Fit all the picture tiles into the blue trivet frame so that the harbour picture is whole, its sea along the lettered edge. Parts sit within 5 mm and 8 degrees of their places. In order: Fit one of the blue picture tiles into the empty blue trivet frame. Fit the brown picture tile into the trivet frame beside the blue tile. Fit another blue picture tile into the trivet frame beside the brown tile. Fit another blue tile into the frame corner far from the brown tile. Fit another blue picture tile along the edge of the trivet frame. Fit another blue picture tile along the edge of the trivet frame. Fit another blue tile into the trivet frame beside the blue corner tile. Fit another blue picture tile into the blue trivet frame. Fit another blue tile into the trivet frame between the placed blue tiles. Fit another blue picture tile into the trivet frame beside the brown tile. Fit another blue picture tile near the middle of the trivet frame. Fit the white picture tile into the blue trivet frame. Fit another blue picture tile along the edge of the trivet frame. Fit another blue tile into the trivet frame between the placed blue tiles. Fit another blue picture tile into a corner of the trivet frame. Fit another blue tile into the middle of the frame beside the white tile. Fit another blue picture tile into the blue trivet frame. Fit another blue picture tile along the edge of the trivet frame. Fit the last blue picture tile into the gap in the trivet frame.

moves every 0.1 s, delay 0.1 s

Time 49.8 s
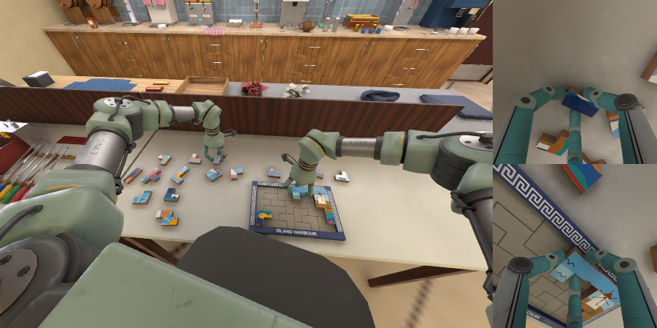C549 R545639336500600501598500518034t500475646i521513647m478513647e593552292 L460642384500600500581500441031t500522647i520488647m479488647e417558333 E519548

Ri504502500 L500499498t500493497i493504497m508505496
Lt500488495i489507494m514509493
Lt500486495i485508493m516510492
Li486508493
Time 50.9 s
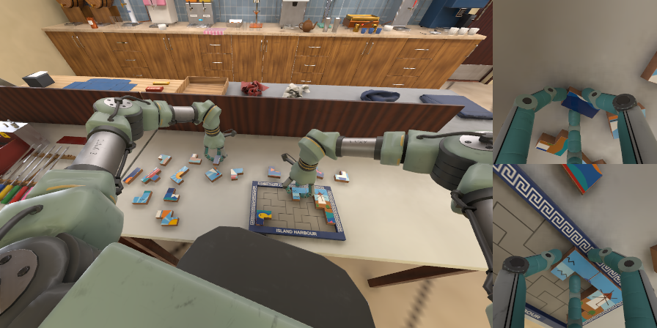C549 R545639336500600501598500518044t500470646i526515647m474515646e593552292 L460643383500600500581500441027t500520646i518489646m480488646e417558333 E519548

R500493499 L501490498
R501487499500501500500 L501482497
R503483500500502500500 L503476496500498500500
R512482509500511500500 L513475486500493500500
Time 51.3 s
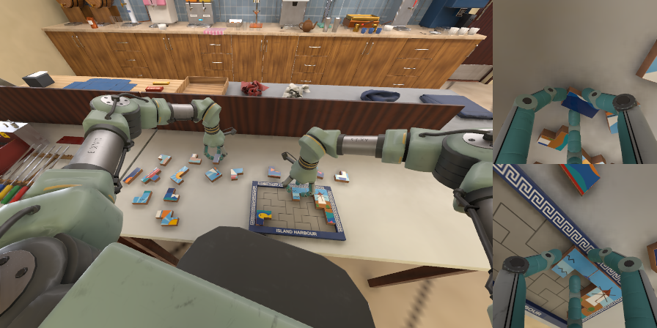C549 R545637336500600501598500518044t500470646i526515647m474515646e593550292 L461639383500600500581500441027t500520646i518489646m480488646e416557333 E519548

R526485523500523500500 L530480469500483500500
R540491535500535500500 L545487454500475500500m514512492
R547497542500541501500 L554493446500471501500
R548502542500542501500 L557496444499469500500
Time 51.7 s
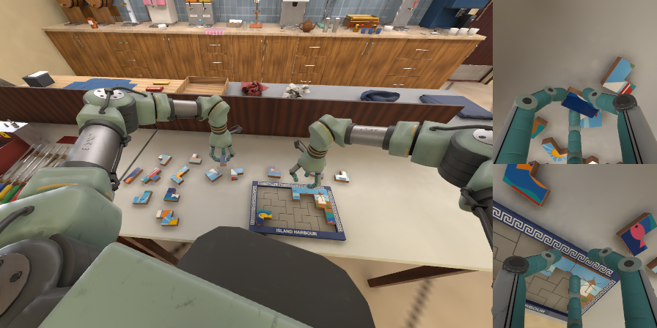C549 R555632346500600500599500487044t500470646i526515647m474515646e595549292 L472633372500600500592500460027t500520647i518489646m480488646e416552333 E519548

R545504540500540500500 L557498442499468500500
R536505532500532499500 L556499442500468500500
R523505520500522499500 L556499442500468500500
R512504510501512500500 L556499442500468500500
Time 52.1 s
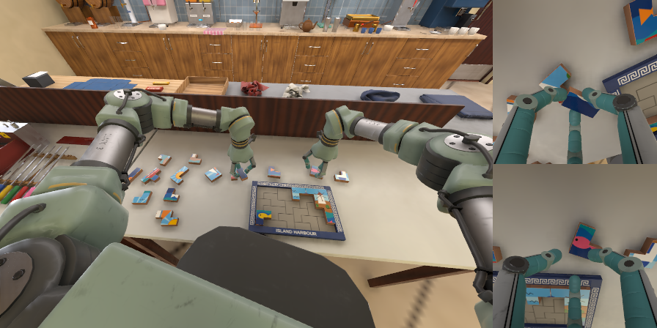C549 R570634360500600499583500444044t500470646i526515647m474515646e590554294 L492633352499600500600501498027t500520647i518489646m480488646e424554336 E519548

L556498442500467499500
L557498442499468499500
L557498443499468499500
R500499498 L556500443499468500500
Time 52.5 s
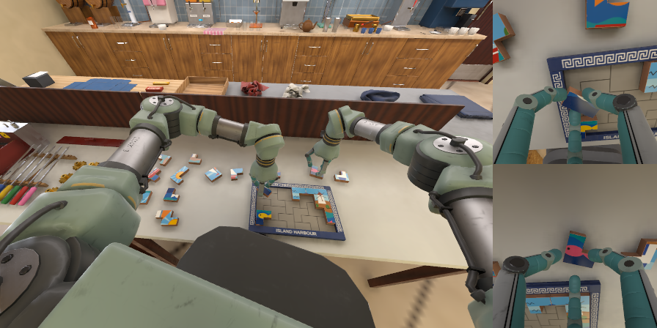C549 R572635362499600500579500438044t500470646i526515647m474515646e587556295 L513633332500600500593500537027t500520647i518489646m480489646e441559338 E519548

L556501443500468500500
L554501445500469500500
L551502448500471500500e560523482
L540503458500476499500
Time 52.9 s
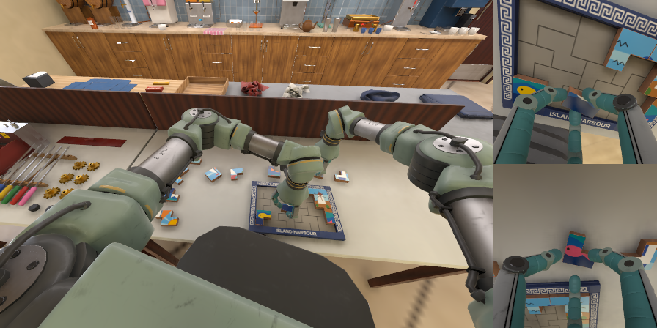C549 R572636362500600500579500439044t500470646i526515647m474515646e587556295 L533633312500600500572500569027t500520647i518489646m480489646e464566335 E519548

L526504471500484499500
L513503485500492499500
L504501494500497500500
L500500498500499500500
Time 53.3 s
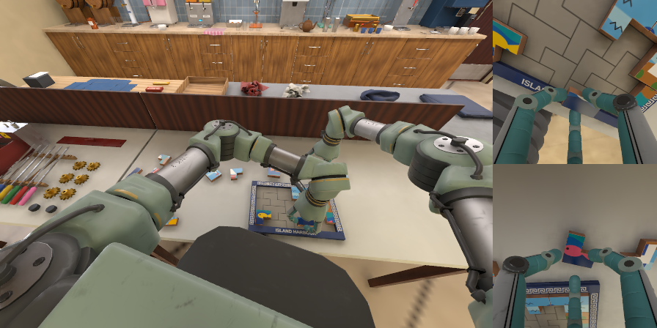C548 R572635362499600500579500439044t500470646i526515647m474515646e587556295 L542635302500600500558500582027t500520647i518489646m480489646e478571330 E519548

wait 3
Li488507494m515512492
R498498499 L498499500
L497499500
hold
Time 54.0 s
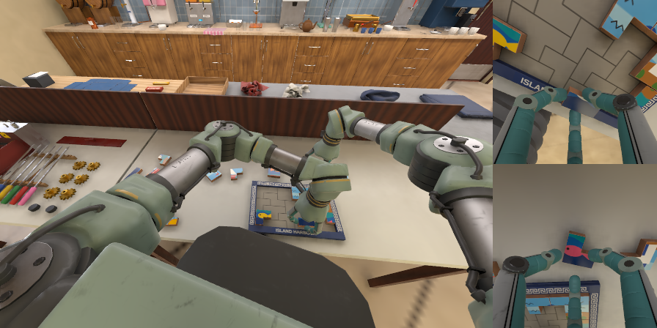C549 R572635362500600500579500439044t500470646i526515647m474515646e587556295 L542635302500600500557500582027t500520647i518489646m480489646e478572330 E519548

hold
hold
L499502500501501499500
L498506500502503499500
L498509500
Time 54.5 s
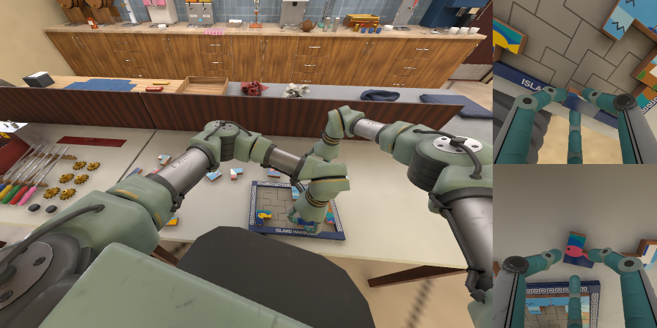C549 R571635362499600500579500439044t500470646i526515647m474515646e587556295 L542635302500600500557500582027t500520647i518489646m480489646e478572330 E519548

L498508499
L499507499
L499505499
L499503499
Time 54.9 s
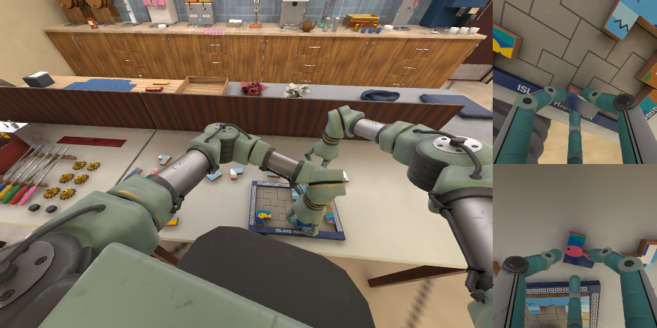C549 R571635362500600500579500439044t500470646i526515647m474515646e587556295 L542639302501600501559498580027t500520647i518489646m480489646e477574330 E519548

hold
L499499498t499487494i489507494m514512492
hold
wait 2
Lt499490496i492506497m511509495
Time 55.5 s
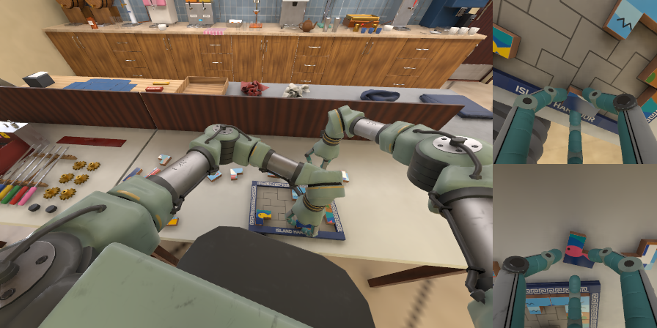C549 R571635362500600500579500439044t500470646i526515647m474515646e587556295 L542640302501600502559498581027t500521647i517489645m480489646e477574330 E519548

Lt500497499i497502499m504503499
Lt500501500i501500500m499500500
Lt500502500i501499500m498499500
Lt500502500i502498500m497498500
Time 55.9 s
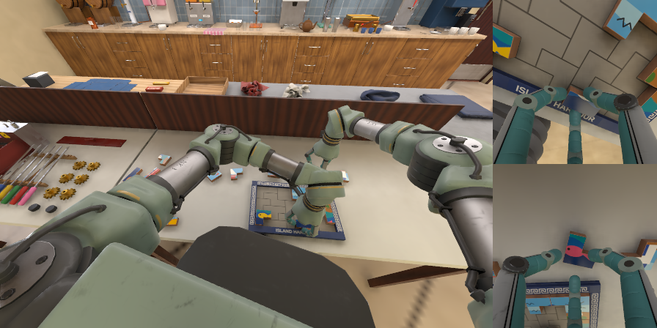C549 R571635362500600500579500439044t500470646i526515647m474515646e587556295 L542640302501600501559498581030t500523647i519489646m479488647e478574330 E519548

Lt500503500i503497500m496498500
Lt500505499i504498500m495497500
Lt500504499
Lm496497501
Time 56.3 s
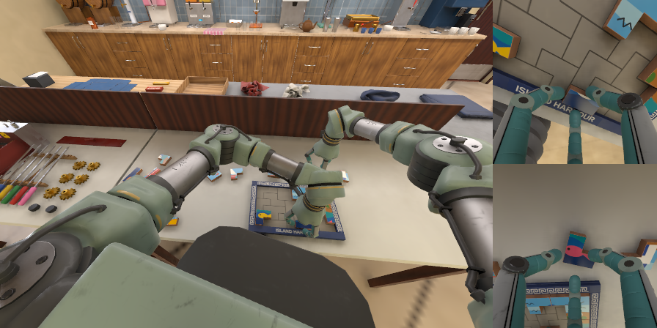C549 R571635362500600500579500439044t500470646i526515647m474515646e587556295 L542640302501600502559498581038t500527647i522487646m476486646e477574330 E519548

Li502499500
hold
L499495499
L499491500
L497485500m500500501
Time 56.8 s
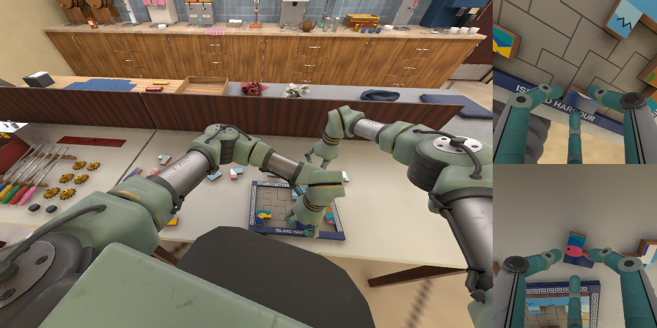C549 R571635362500600500579500439044t500470646i526515647m474515646e587556295 L542639302501600501559498580043t500529646i524486646m473484647e478574330 E519548

L490482502500501500500m503502500
L469483508500504500500
L446488515500507500500
L428493520500509500500
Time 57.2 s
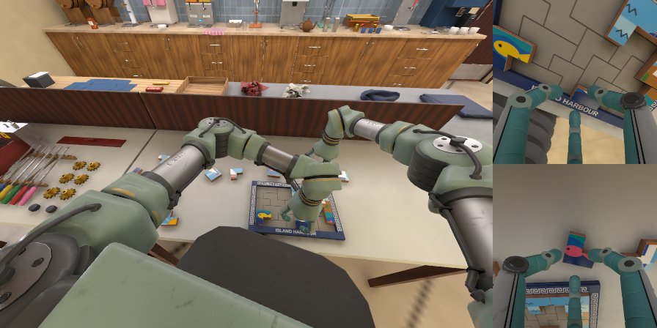C548 R571635362499600500579501439044t500470646i526515647m474515646e586556295 L535634304501600502562498579041t500529646i524486646m475486647e474570332 E519548

L420496522499510500500
L418498522499510500500
L419499522500510500500
L420499521500510501500
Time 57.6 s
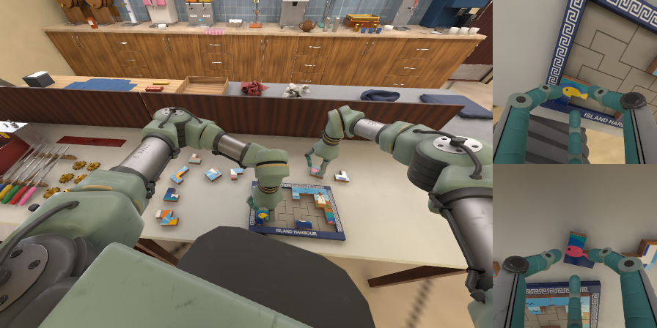C549 R571635362500600500579500439044t500470646i526515647m474515646e587556295 L508632312502600501571498571041t500529646i524486646m475486647e446567337 E519548

L420499521500510501500
L421499522500510501500
L420499522500510501500
R499499498 L420499522500510501500
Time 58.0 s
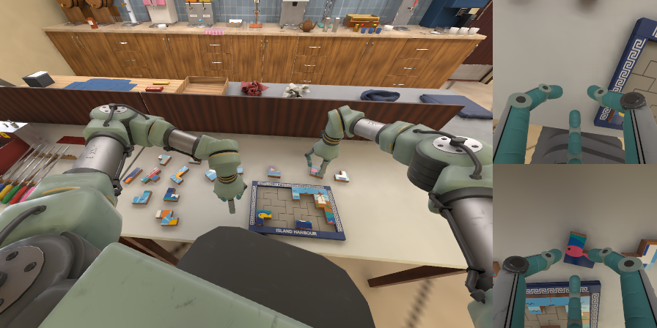C549 R572635362500600500579500439044t500470646i526515647m474515646e587556295 L479633320502600501579498561041t500529646i524486646m475486647e414562332 E519548

L420498522500510501500
L420499522500510501500
L421499522500510501500
L421499522500511501500
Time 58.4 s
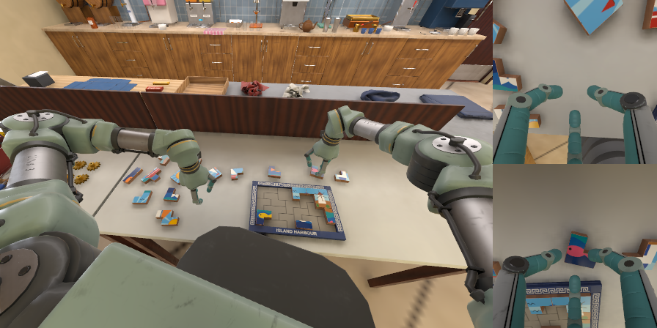C549 R571635362500600500579500439044t500470646i526515647m474515646e587556295 L450633328501600500586499551041t500529646i524486646m475486647e385557315 E519548

L421498522500511501500
L420498522501511501500
L420498521501510501500
L421498522500510501500
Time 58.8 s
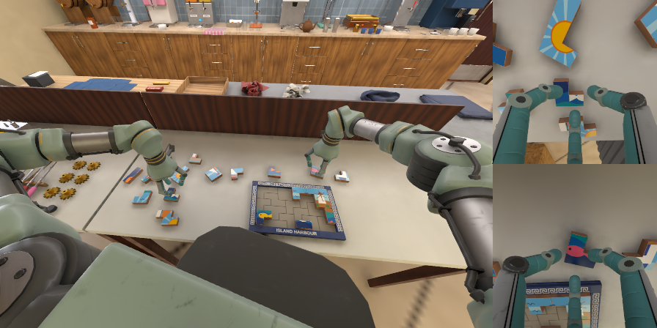C549 R572635362500600500579500439044t500470646i526515647m474515646e588557295 L421633337501600500592499539041t500529646i524486646m475486647e369554296 E519548

L421498522500511501500
L421500522500511501500
L422501522501511501500
L426503520501510501500
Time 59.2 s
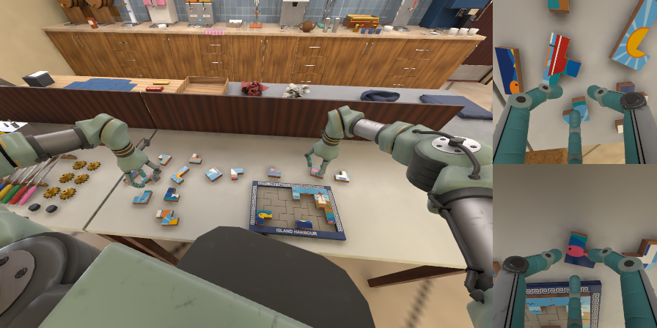C548 R572635362500600500579500439044t500470646i526515647m474515646e588557295 L392633345501600500596499527041t500529646i524486646m475486647e363554284 E519548

L434504518501509501500
L452505512500507501500
L472505507
L488502503
